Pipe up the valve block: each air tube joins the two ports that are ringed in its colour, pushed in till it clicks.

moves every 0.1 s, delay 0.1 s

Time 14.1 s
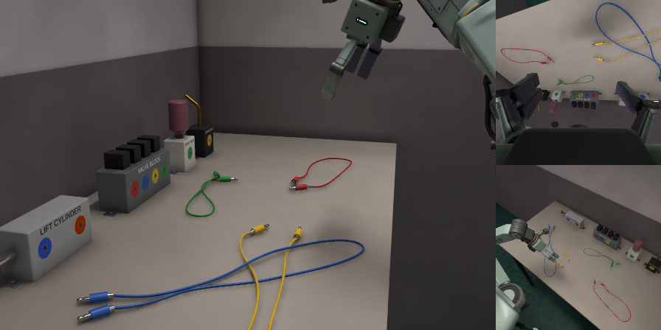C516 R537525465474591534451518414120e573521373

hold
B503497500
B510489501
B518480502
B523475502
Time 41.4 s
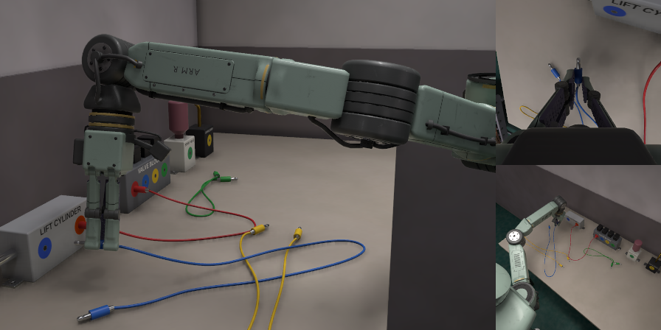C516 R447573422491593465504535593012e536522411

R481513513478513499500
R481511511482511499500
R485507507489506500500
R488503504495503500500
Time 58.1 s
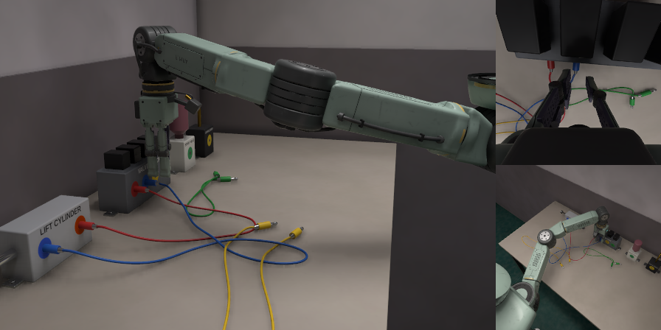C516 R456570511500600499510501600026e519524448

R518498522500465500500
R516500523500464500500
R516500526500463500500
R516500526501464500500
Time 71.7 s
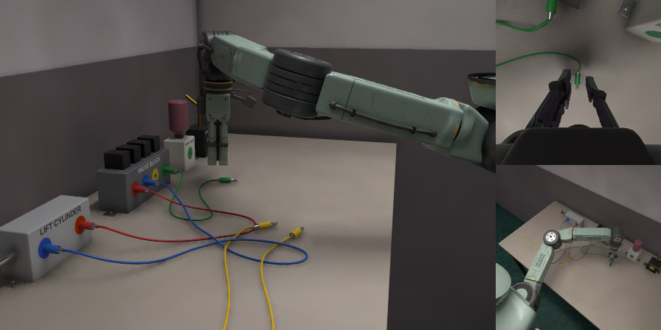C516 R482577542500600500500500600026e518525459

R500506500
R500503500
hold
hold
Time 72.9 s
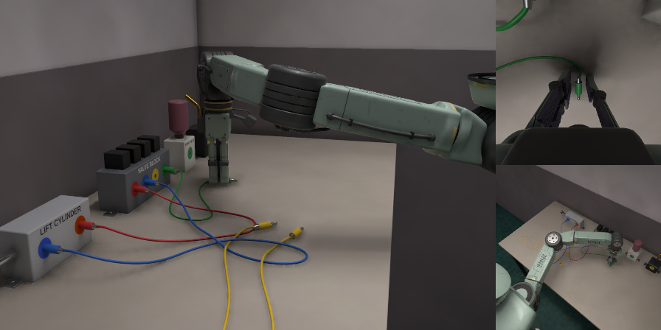C516 R482587542500600499502501600026e517529459

hold
R500500500500500500474
hold
R500500500
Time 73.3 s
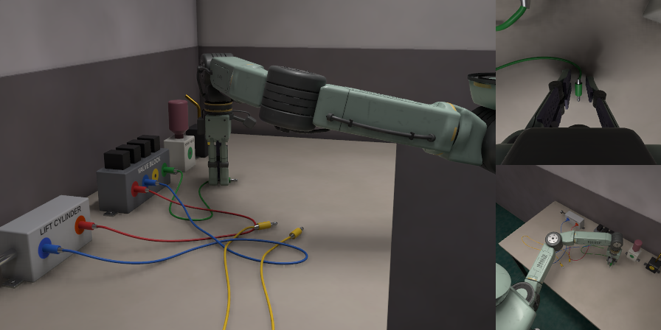C516 R482587542500600499502501600022e517529459

hold
hold
hold
hold
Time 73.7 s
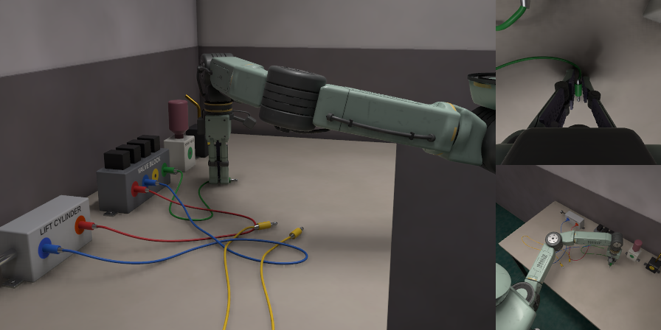C516 R482587542500600499502501600012e517529459

hold
hold
hold
R500493500
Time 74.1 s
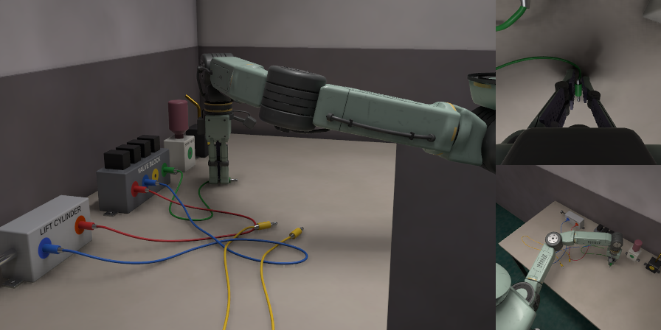C516 R482587542500600499502501600011e517529459

R501485500500499500500
R503476501500494500500
R504470502500487500500
R506472502500481500500
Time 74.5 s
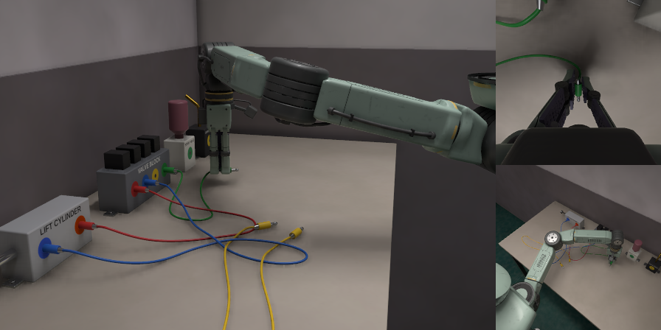C516 R483577542500600500493500600011e518524460

R508479503500477500500
R509488505500475500500
R509495505500474500500
R509499506500474500500
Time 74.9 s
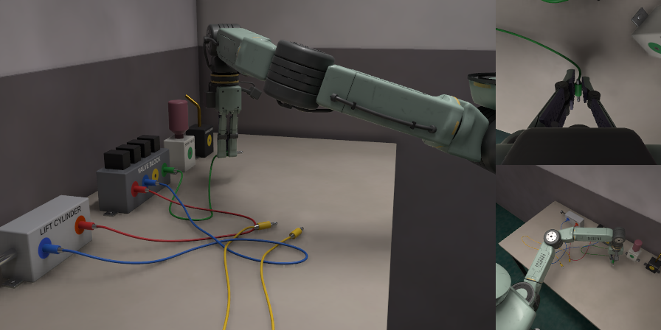C516 R487571544500600499457500590011e519519461

R508500506500475500500
R508500507500475500500
R507500508500475500500
R506500509500475500500
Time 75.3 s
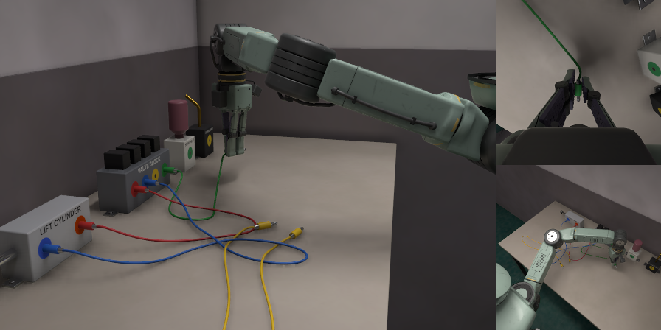C516 R490571547500600499426500567011e520517463

R504500509501474500500
R502500509501475500500
R501500510500475500500
R499500511500474500500
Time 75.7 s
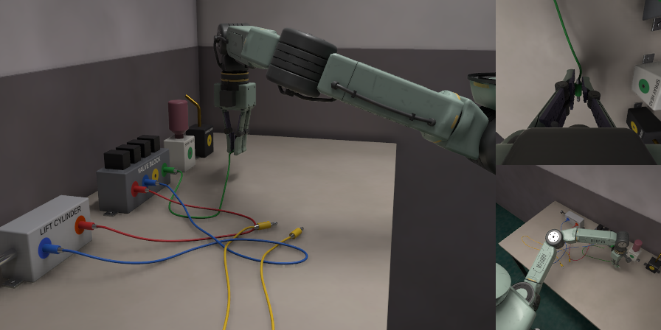C516 R491571551500600500406500534011e521515466

R497500510500475500500
R495500508500475500500
R494501508500475500500
R493502508500475500500
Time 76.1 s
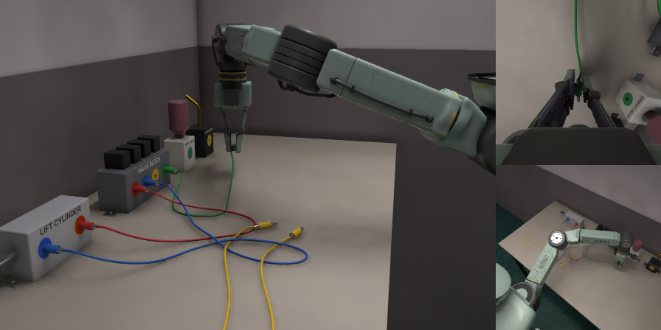C516 R489571555501600500400501495011e521515471

R493503508501475500500
R492505507501474500500
R491506506502474500500
R491507506508475497500
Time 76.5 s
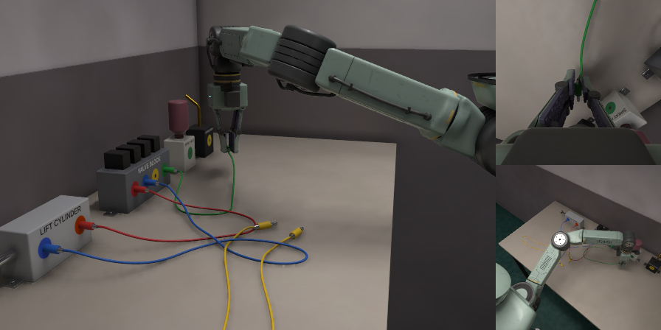C516 R486573559501600501410501457011e522515475

R491507506515475494500
R491507506519475490500
R491506506521475487500
R492506506521476486500
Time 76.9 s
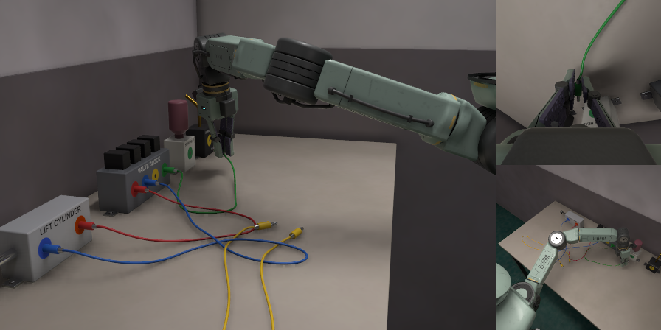C516 R482577561509595528433527430011e518522464

R491506506521476484500
R490505505520478482500
R490504505518481482500
R491502504514486486500
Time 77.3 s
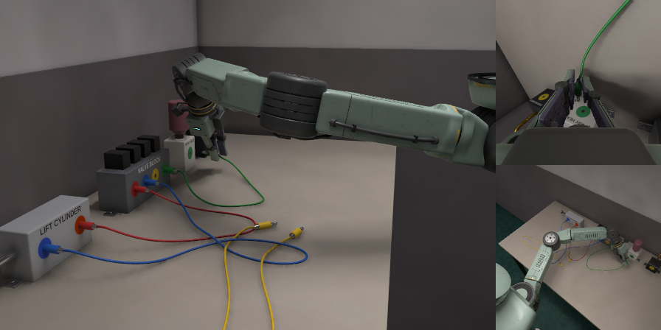C516 R478579564517579559470561427011e516534452

R492501503508492491500
R493500502504497496500
R495500502501499499500
R497500502
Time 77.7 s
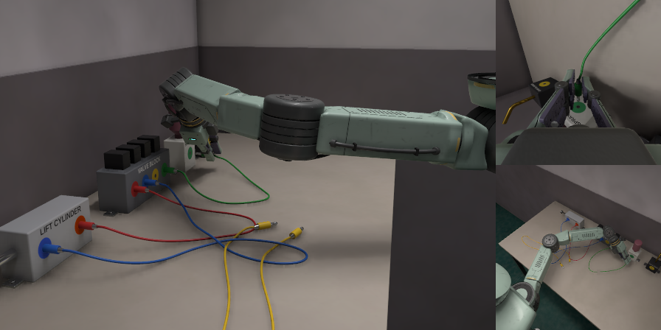C516 R475579565519573566480569430011e516539451

R498501501
hold
R499500500
hold
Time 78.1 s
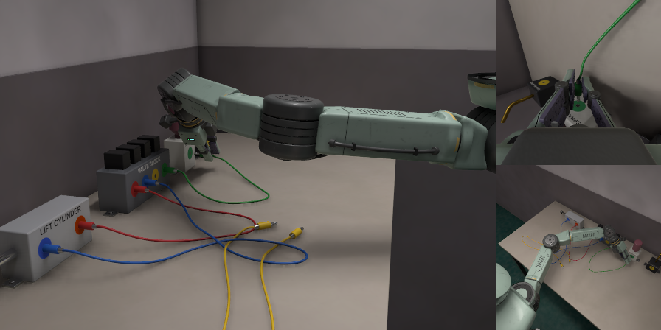C516 R474579565519573566481569430011e516539452

hold
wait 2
R498500501
R495500502
R495500502
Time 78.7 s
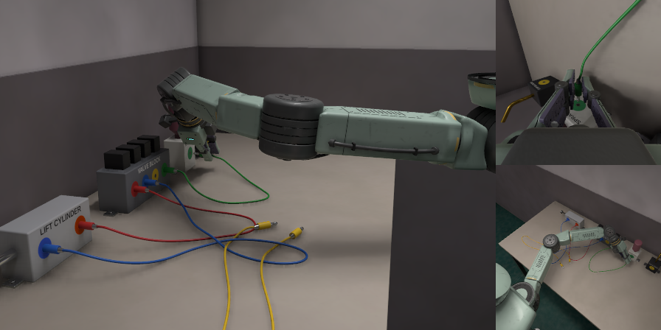C516 R473579565519573566480569430011e516539453

R495500502
R495500501
R495500501
R496500502499500501500
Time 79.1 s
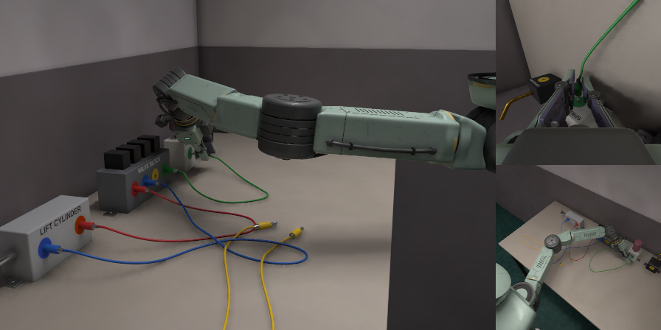C516 R471579566519573566481569430011e515540455

R496500502
R494500502
R493501502
R492501502501499501500
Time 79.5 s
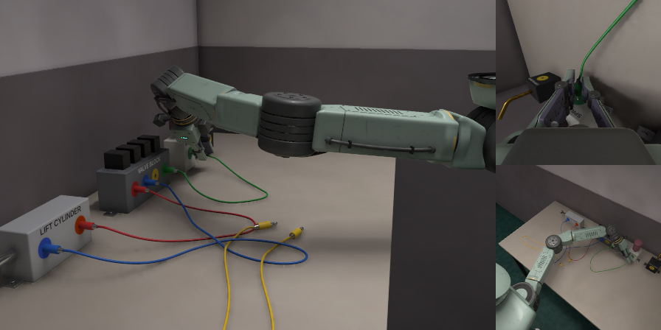C516 R470579566519574565480568429011e515539457

R492501502501498501500
R491500501501498502500
R489500501501497502500
R488500501501497502500
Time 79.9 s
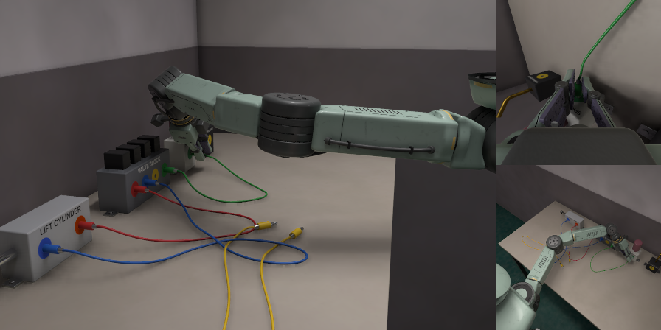C516 R469579567518573565480568429011e515539458

R486500501501497503500
R485500501
hold
R487500500
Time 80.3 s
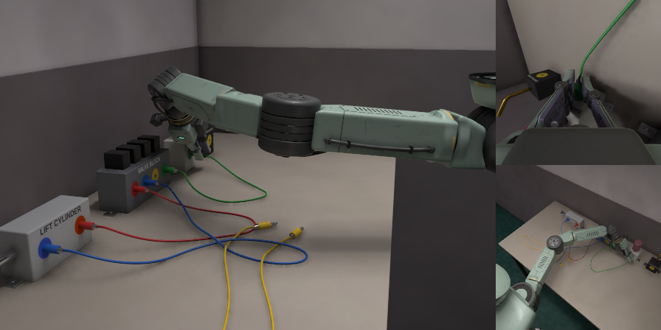C516 R468579567518574565480568429011e515540459

hold
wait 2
R493500500501498502500
R497500500501499501500
R501500500500500500500
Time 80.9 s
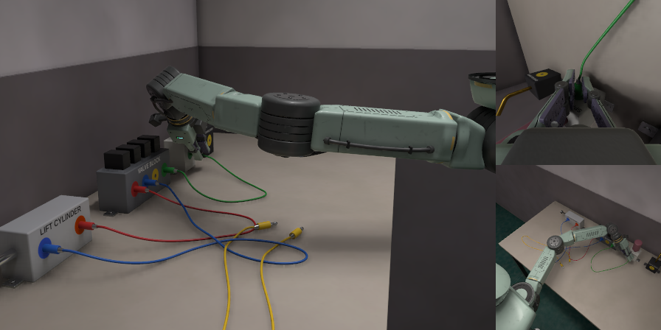C516 R467579567518573566480568430011e515540458

R503500500500500499500
R503500500
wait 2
R500500500500500500500
hold
